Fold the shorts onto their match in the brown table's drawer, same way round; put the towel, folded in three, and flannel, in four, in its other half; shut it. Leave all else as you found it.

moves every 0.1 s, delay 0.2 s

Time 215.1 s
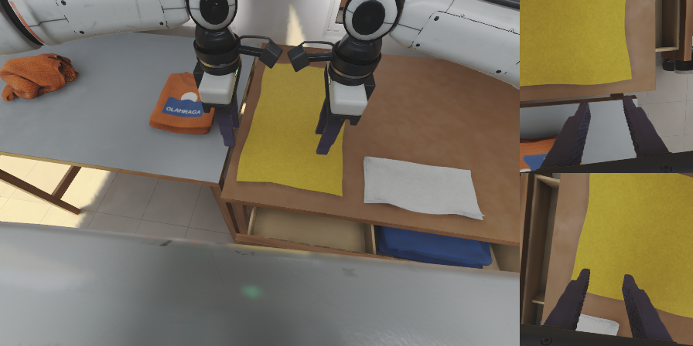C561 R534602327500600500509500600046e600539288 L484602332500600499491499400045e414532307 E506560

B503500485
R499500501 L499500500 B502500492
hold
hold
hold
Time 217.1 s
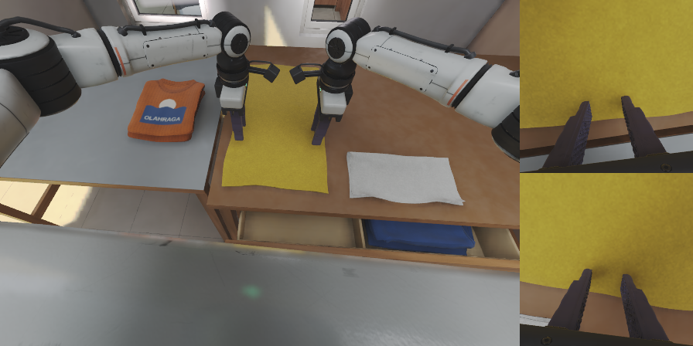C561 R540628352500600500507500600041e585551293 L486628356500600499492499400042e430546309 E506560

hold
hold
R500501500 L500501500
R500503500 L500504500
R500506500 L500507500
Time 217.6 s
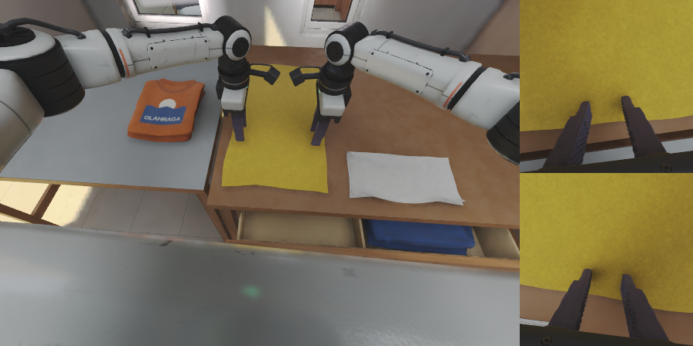C561 R540629353500600500507500600041e585551293 L486629356500600500492500400042e430546309 E506560

R500508500 L500508500
R500508500 L500507500
R500505500 L500506500
L500504500500500500497
L500503500500500500508
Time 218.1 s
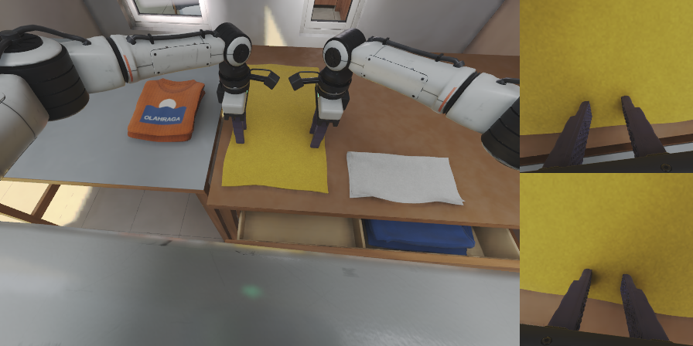C560 R540632353500600500507500600041e584553294 L486632357500600500492500400042e430548309 E506560

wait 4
R500503500
hold
R500503500500500500493 L499503500500499500494
hold
hold
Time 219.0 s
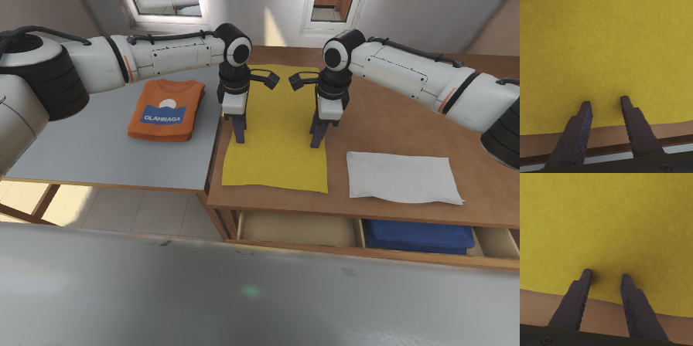C560 R540632353500600500507500600041e584553293 L486632357500600500492500400040e430548309 E506560

R500503500499500500504
L500503500499500500497
R500503500500500500500
R500503500500500500493 L499504500500500500496
hold
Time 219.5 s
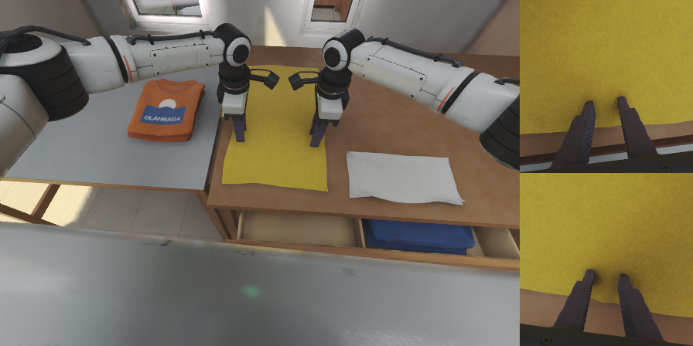C560 R540632353500600500507500600035e584553294 L486632357500600500493500400032e431548309 E506560

L499503499500500500497
R501503500500500500504
L499504499
hold
R501504500
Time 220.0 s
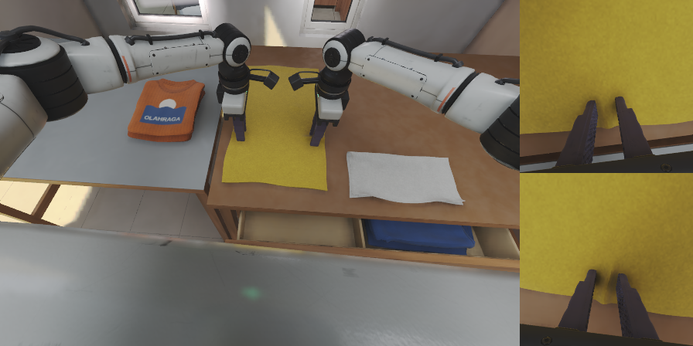C560 R540632353500600500507500600028e584553293 L486632357500600501493501400026e430548309 E506560

R501504500500500500497
hold
hold
R501503499499500500490
hold
R501504500500501499510
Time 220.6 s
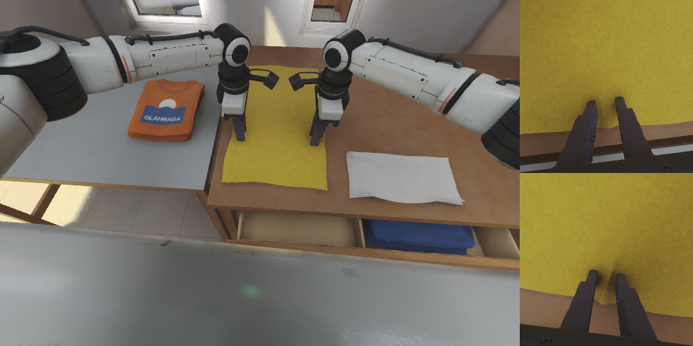C560 R540632353500600500507500600018e584553293 L486632357501600501493501400026e430548309 E506560

hold
R501503500499500500500
hold
hold
hold
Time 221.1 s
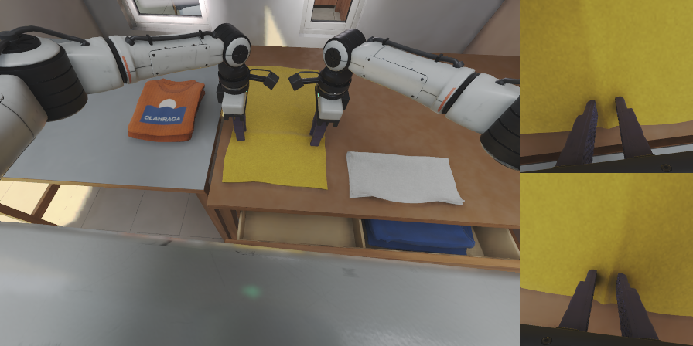C560 R540632353500600500507500600028e584553294 L486632357501600501493501400026e430548309 E506560

R500504500
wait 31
R500503500500500500494 L499504499499500501495
hold
R500504500500500500494
hold
R501504499500500500497 L499504499499500500497
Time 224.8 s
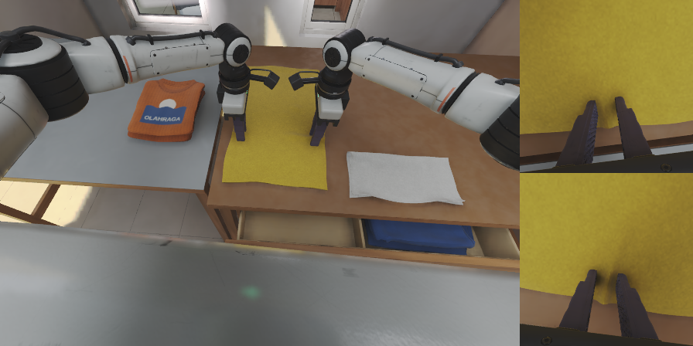C560 R540632353500600500507500600028e584553294 L486632357500600501493501400021e430548309 E506560

hold
R501504500500500500495 L499503500499500500496
hold
R501504500499500499497 L499504500500500501497
hold
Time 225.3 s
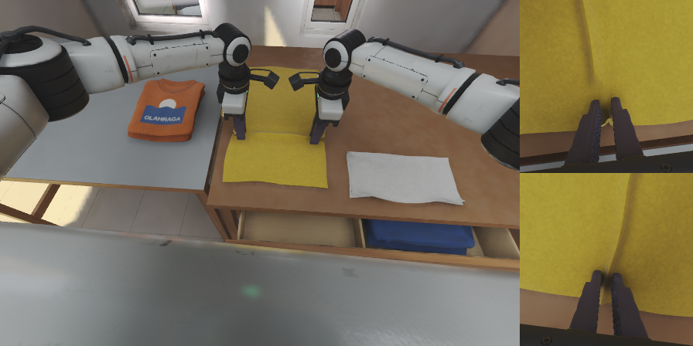C560 R539632353499600501507499600015e585553293 L486632357500600500493500400015e430548309 E506560

R501504499500501500494 L499504500500500500494
R501504499500501500494 L499503500500500500494
hold
hold
L499504499
